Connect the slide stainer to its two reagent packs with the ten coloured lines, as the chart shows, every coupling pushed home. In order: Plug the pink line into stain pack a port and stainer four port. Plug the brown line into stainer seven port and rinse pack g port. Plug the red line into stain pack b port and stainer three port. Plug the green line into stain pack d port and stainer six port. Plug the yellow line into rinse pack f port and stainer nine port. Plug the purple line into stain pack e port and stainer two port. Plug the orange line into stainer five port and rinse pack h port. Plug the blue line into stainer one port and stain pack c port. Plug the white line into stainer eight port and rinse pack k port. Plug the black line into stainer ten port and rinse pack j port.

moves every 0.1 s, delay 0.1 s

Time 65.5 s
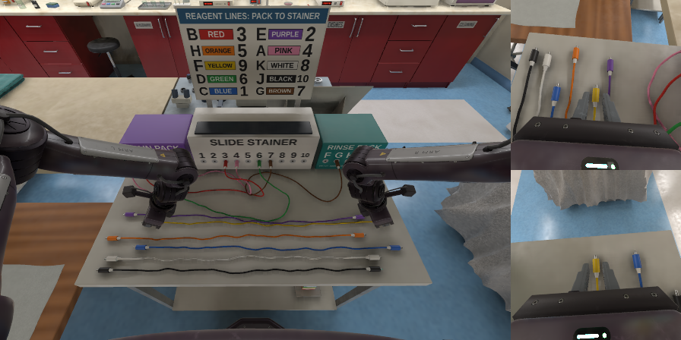C551 R603659325557582500501500400024e600550288 L414659325442582501501500600024e411550297 E500550

R500505499 L499506499
hold
R500500499
R500499499500500500476 L500499499500501500476
hold
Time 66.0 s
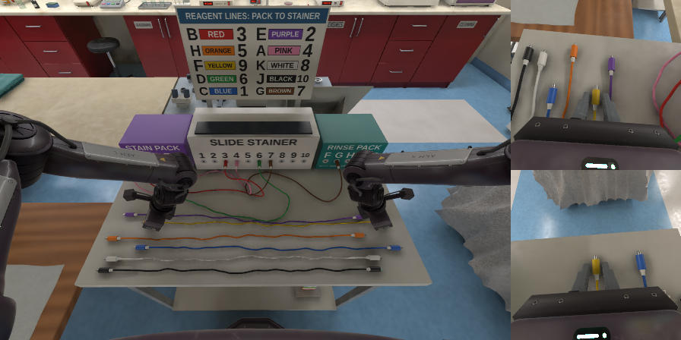C551 R604662325558582500501500400024e600552289 L413662325442582501501500600024e411552297 E500550

hold
hold
hold
hold
hold
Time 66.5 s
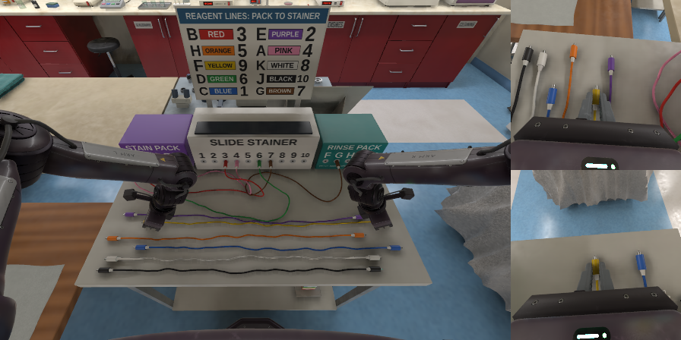C551 R604662325558582500501500400012e600552289 L413662326442582501502500600012e411551297 E500550

hold
R499495501500498501500 L500494502
R498489505501496501500 L502487507501502499500
R496481512501494501500 L509478516501505498500
R494476518501490501500 L517472525502509498500
R493478523502485501500 L529473535503515498500
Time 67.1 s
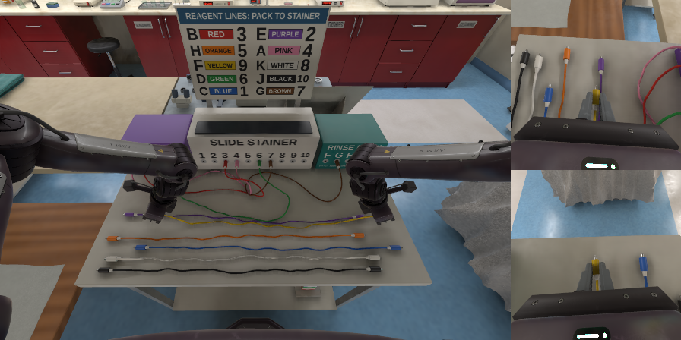C551 R603656329556583505509501400012e601548287 L416655331444583506508499600012e411548297 E500550

R493483525503480502500 L540478540504519497500e520485507
R492486526503478503500e515497487 L548483537504518496500e526488509
R492487526503478503500e519505484 L554487531504517496500
R490488525503478503500e519508482 L557491524504518496500
R487488524503478503500e515504484 L558494519504520496500
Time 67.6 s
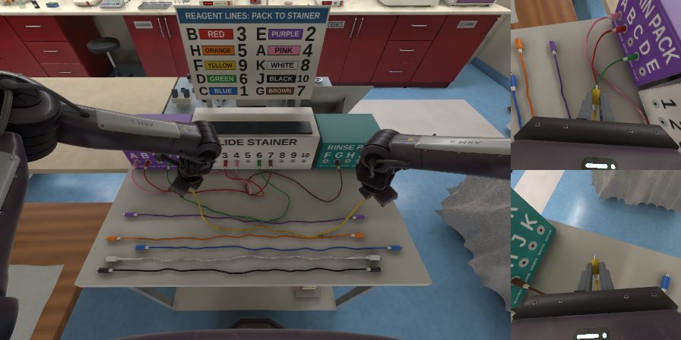C551 R598647343546584529545506411012e608544281 L441645350455585528540491591012e422540300 E500550

R484490522503478503500e512503487 L560496516505522496500
R481492520503478503500e511505489 L562498514505525495500
R478495516503478502500 L563499511505525495500
R476497514503478503500 L564499509505524495500
R474499513503478503500 L564501507504522495500
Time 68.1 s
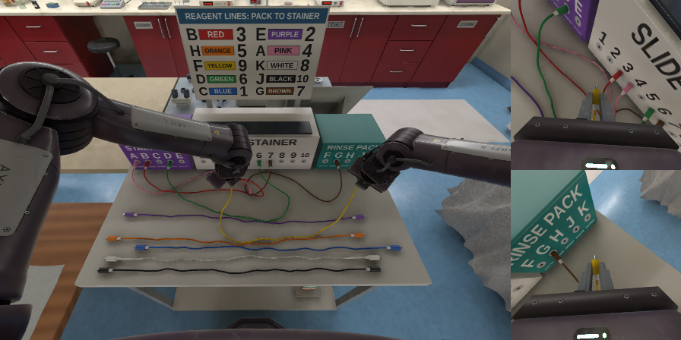C551 R589644355525584548577513438012e615546273 L476644359479584550574480564012e434539303 E500550

R472500511503477503500 L564501506504521495500e525505502
R470501509503477503500 L564501506504521495500e526505501
R470501509503478503500e501509499 L565501505504521495500e521512500
R472503509502478503500 L564501505504521495500e520518501
R475504510502479503500 L562501506505521495500
